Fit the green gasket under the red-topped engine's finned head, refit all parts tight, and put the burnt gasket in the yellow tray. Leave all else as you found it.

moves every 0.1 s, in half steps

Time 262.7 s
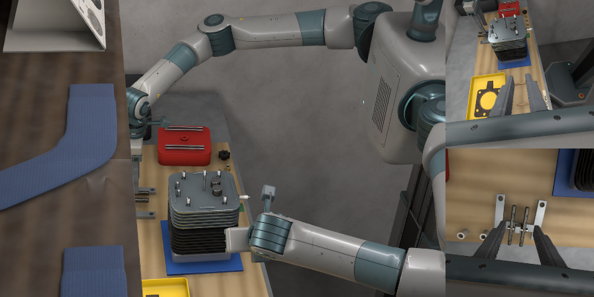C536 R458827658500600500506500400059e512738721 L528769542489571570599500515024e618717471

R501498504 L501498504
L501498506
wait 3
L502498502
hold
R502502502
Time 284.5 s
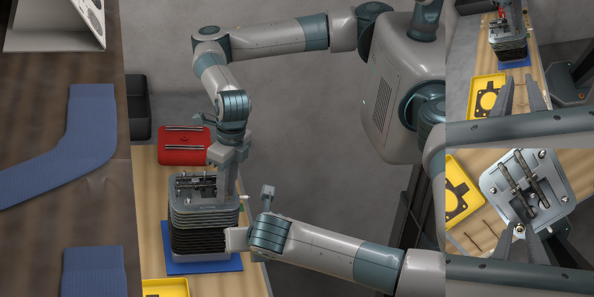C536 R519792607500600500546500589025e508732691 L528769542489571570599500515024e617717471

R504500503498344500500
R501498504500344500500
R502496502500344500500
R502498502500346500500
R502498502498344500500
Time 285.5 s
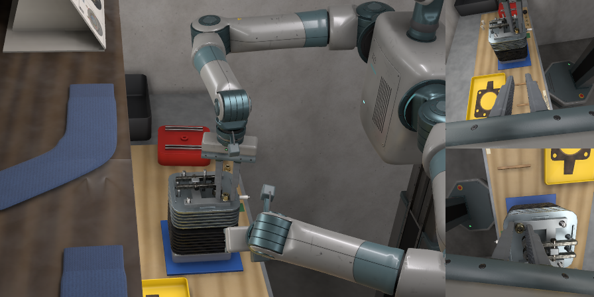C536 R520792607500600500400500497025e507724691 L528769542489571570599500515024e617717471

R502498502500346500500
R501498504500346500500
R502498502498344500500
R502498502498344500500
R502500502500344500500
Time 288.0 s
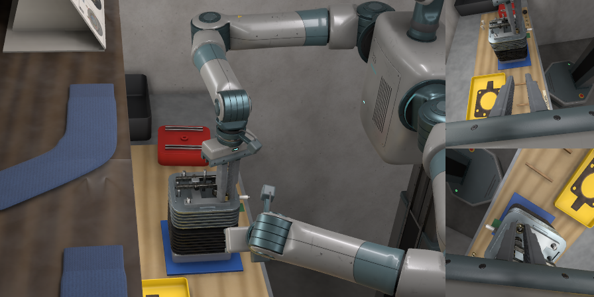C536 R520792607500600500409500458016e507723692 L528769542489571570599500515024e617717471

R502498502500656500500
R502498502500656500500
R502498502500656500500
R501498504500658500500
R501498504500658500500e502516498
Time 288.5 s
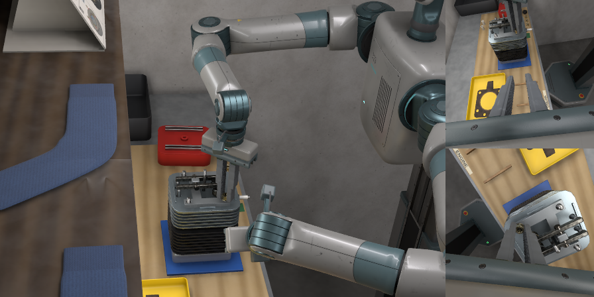C536 R519793607500600500418500557016e507726692 L528769542489571570599500515024e617717471

R501498504500658500500
R501498504500658500500
R502498502500656500500
R502498502500656500500
R502498502500656498500
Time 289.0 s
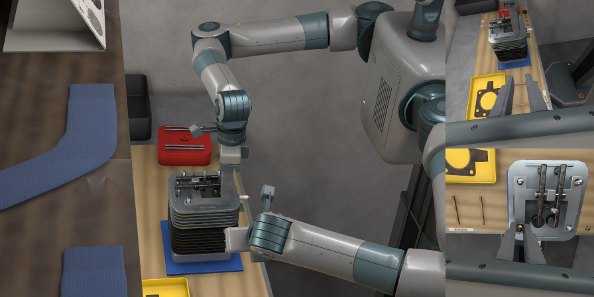C536 R519793607500600500498500600016e508730692 L528769542489571570599500515024e617717471

R502498502500658500500
R502498502500658500500e503518494
R502498502500628500500
R502498502500582500500
R502498502500540500500
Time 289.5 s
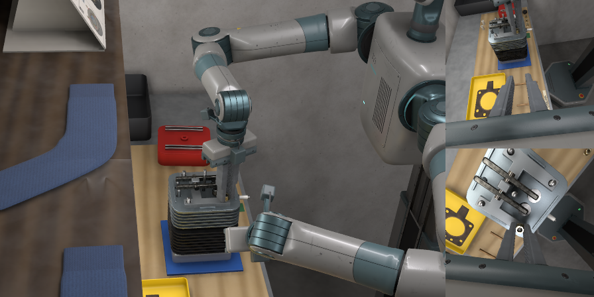C536 R519793607500600500585500553016e508734691 L528769542489571570599500515024e617718471

hold
hold
hold
R502498502500492500510
R502498502500454500509
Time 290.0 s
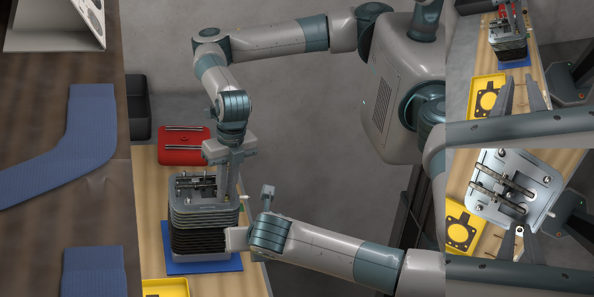C536 R519793607500600500588500548016e508734691 L528769542489571570599500515024e617718471

R502498502500408500500
R504498503500372500500
R504498503500354500500
R503498505500348500500
R501498504500346500500
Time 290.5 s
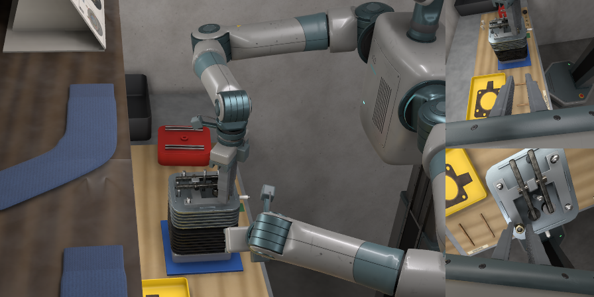C536 R520793607500600500531500595025e508731691 L528769542489571570599500515024e617718471

R501498504498344500500
R502498502498344500500
R502498502500344500500
R502498502500344500500
R502498502500344500500
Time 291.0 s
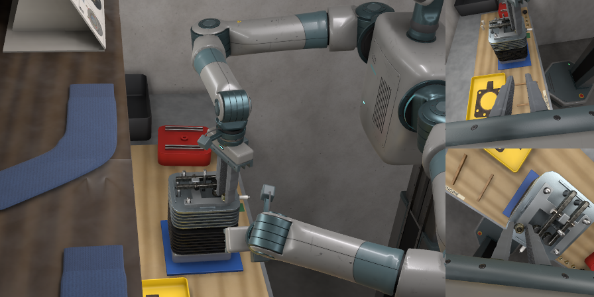C536 R519793607500600500434500575025e507727691 L528769542489571570599500515024e617718471

R504498503500344500500
R504498503500344500500
R504498503498344500500
R502498502498344500500
R502498502500344500500
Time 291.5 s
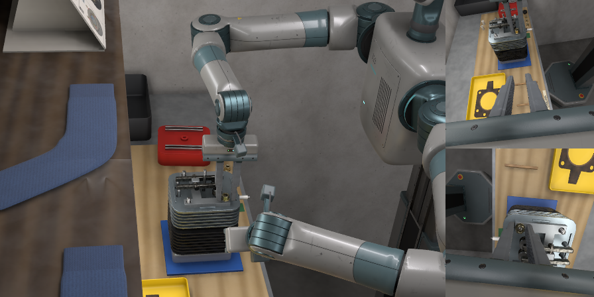C536 R520793607500600500402500481025e507724692 L528769542489571570599500515024e617718471

R502498502500344500500
R502498502500344500500
R502498502500346500500
R502498502500346500500e499480496
R501498504500344500500
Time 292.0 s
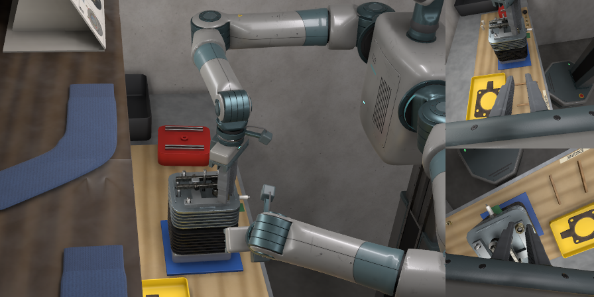C536 R519793607500600500466500406025e506721691 L528769542489571570599500515024e617718471

R502498502500344500500
R502498502500344500500
R502498502500344500500
R502498502500348500500
R502498502500382500500
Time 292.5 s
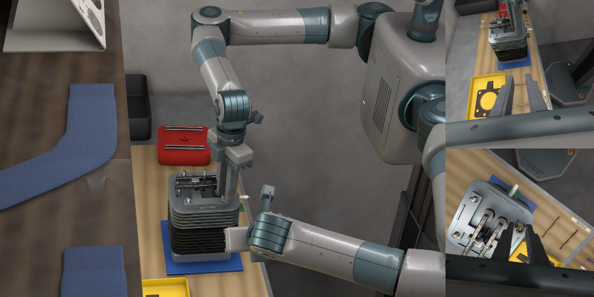C536 R519793607500600500564500423025e506718691 L528769542489571570599500515024e617718471

R502498502500430500475
R502498502500504500500
R502498502500570500500
R501498504500620500500
R501498504500644500500
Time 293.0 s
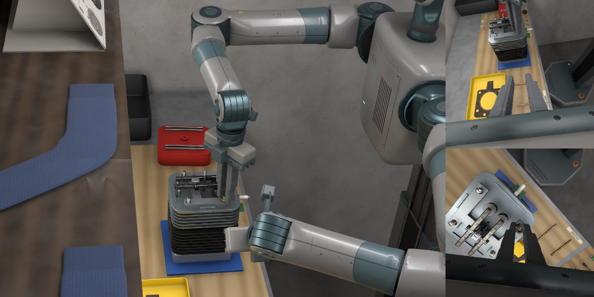C536 R519793607500600500564500423016e506719691 L528769542489571570599500515024e617718471

R501498504500652500500
R501498504500654500500
R502498502500654500500
R502498502500654500500
R502498502500656500500
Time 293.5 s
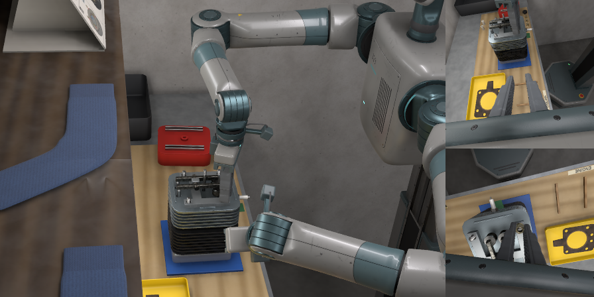C536 R519793607500600500468500405016e506721692 L528769542489571570599500515024e617718471

R502498502502656500500e501508496
R502498502502656500500
R502498502500656500500
R502498502500654500500
R502498502500654500500
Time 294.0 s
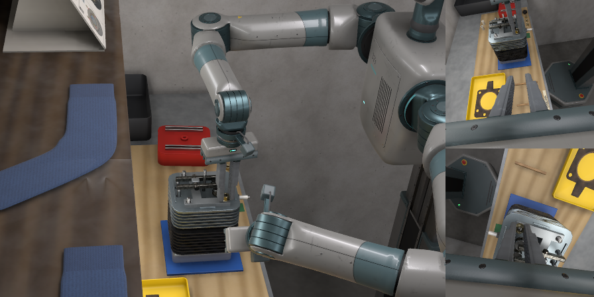C536 R519793607500600500402500479016e507723691 L528769542489571570599500515024e617718471

R502498502500654500500
R502498502500656500500
R502498502500656500500
R502498502500656500500
R502498502500656500500
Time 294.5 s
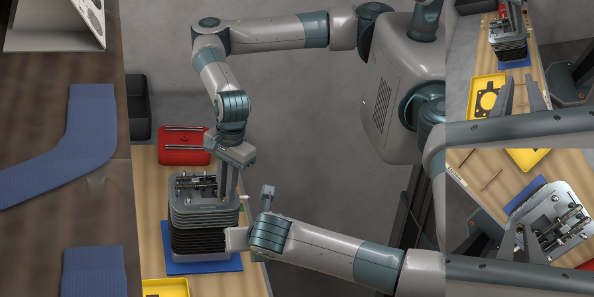C536 R520793607500600500432500573016e507727692 L528769542489571570599500515024e617718471

R502498502500656500500
R502498502502656500500
R502498502502656500500
R502498502502656500500
R502498502500656500500
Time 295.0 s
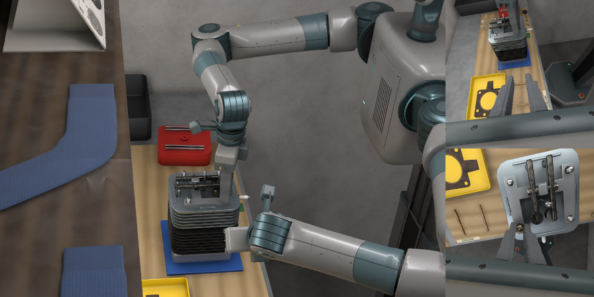C536 R520793607500600500529500596016e508731692 L528769542489571570599500515024e617718471

R501498504500658500500e505520497
R501498504500626500500
R501498504500580500500
R501498504500538500500
hold
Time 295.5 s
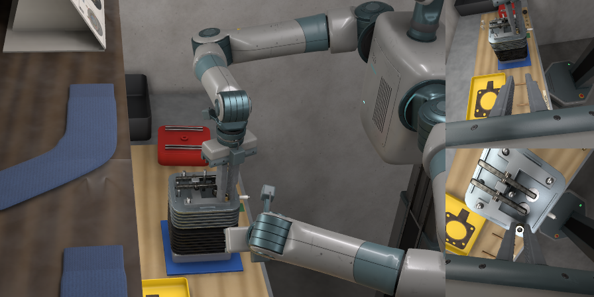C536 R519793607500600500586500550016e508734692 L528769542489571570599500515024e617717471

hold
hold
R502498502500454500510
R502498502500408500509
R502498502500368500500
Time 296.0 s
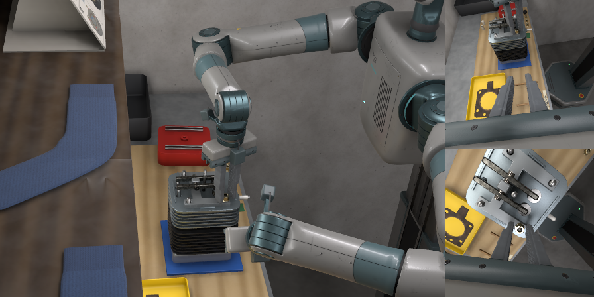C536 R519793607500600500578500563026e508733692 L528769542489571570599500515024e617717471

R502498502500352500500
R504498503500346500500
R504498503500344500500
R504498503498344500500
R502498502498344500500
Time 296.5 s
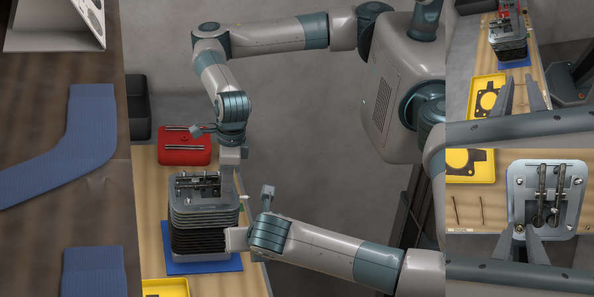C536 R520793607500600500489500599025e507729691 L528769542489571570599500515024e617717471

R502498502498344500500
R502498502498344500500
R502498502500344500500
R502498502500344500500
R502498502500344500500
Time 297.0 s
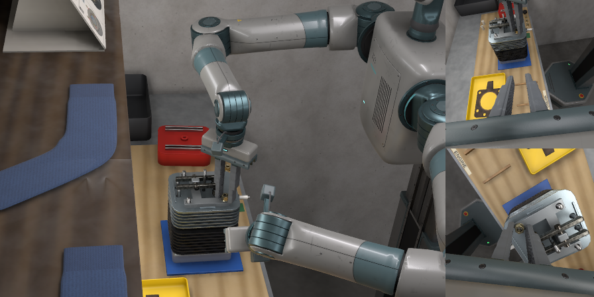C536 R519793607500600500409500540025e507726691 L528769542489571570599500515024e617717471

R504498503498344500500
R504498503498344500500
R501498504498346500500
R501498504500346500500
R502498502500346500500e498482498
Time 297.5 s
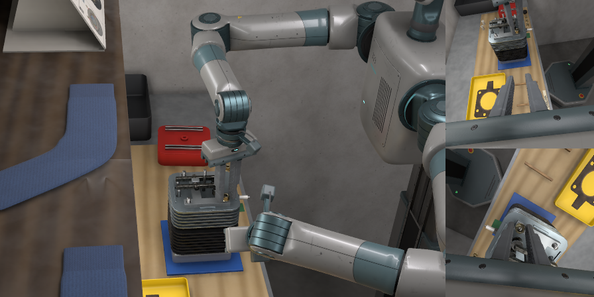C536 R519793607500600500419500442025e507723692 L528769542489571570599500515024e617717471

R502498502500344500500
R502498502500344500500
R502498502500344500500
R502498502500344500500
R502498502500344500500
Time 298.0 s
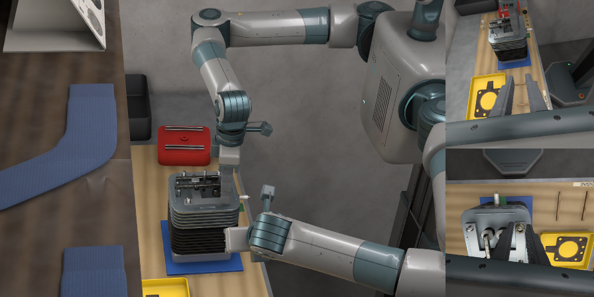C536 R519793607500600500509500400025e506720691 L528769542489571570599500515024e617717471

R502498502500344500500
R502498502498348500500
R504498503498382500500
R502498502500430500475
R502498502500504500500
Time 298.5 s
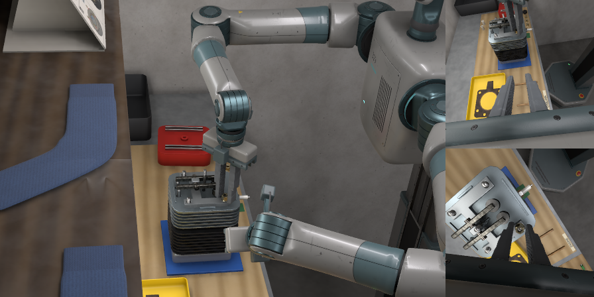C536 R520793607500600500583500444017e506718691 L528769542489571570599500515024e617717471

R502498502500570500500
R502498502500620500500
R502498502500644500500
R502498502500652500500e500506500
R502498502500654500500
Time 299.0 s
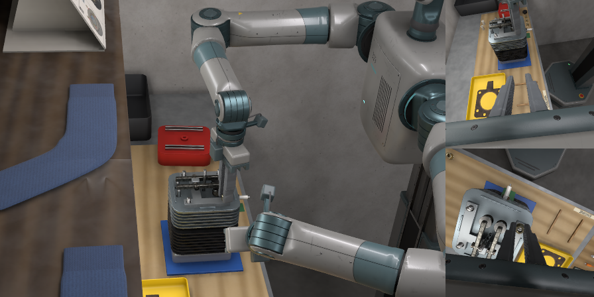C536 R520793607500600500540500408016e506720691 L528769542489571570599500515024e617717471

R502498502500656500500
R501498504500656500500
R501498504502656500500
R501498504502656500500
R501498504502656500500
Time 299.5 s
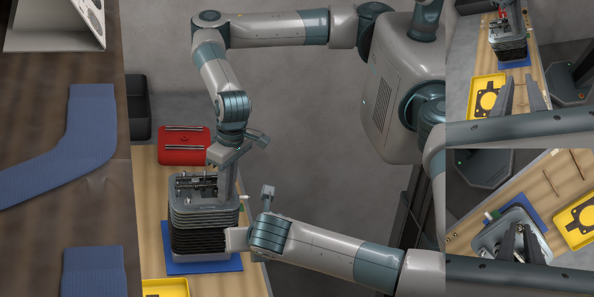C536 R520793607500600500433500425016e506722691 L528769542489571570599500515024e617717471

R501498504500656500500
R501498504500656500500
R501498504500656500500
R501498504500656500500
R501498504500656500500
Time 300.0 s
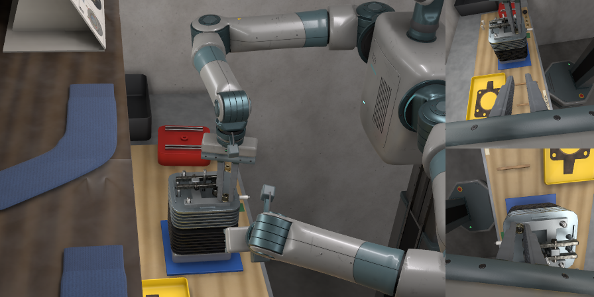C536 R519793607500600500402500520016e507725692 L528769542489571570599500515024e617717471

R501498504500656500500
R501498504500656500500
R501498504500656500500
R501498504500656500500e503516494
R502498502500656498500
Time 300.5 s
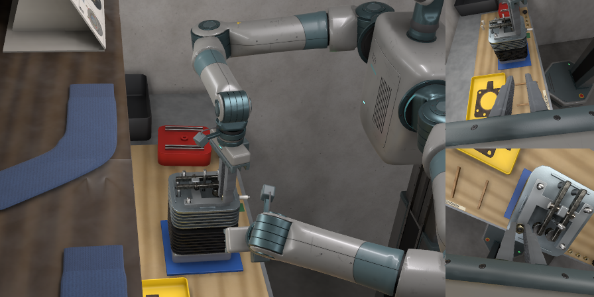C536 R519793607500600500467500594016e507729692 L528769542489571570599500515024e617717471

R502498502500656498500
R502498502500656498500
R502498502500656500500
R502498502502656500500
R502498502502626500500
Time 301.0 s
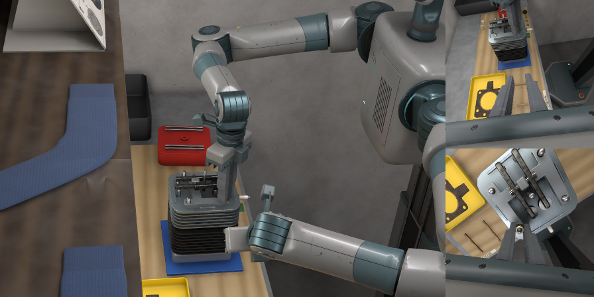C536 R519793607500600500565500576016e508733692 L528769542489571570599500515024e617717471

R502498502500582500500
R502498502500540500500
hold
hold
hold
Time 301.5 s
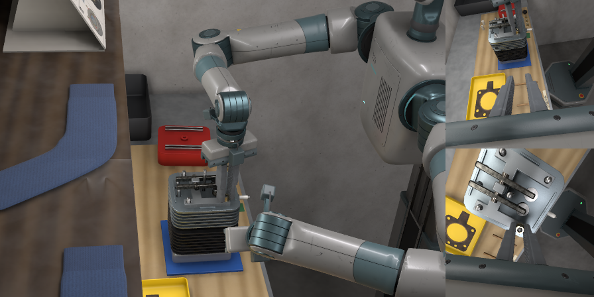C536 R519793607500600500588500548016e508735691 L528769542489571570599500515024e617717471

R502498502500492500510
R502498502500454500509
R504498503500408500500
R504498503500372500500
R504498503500354500500
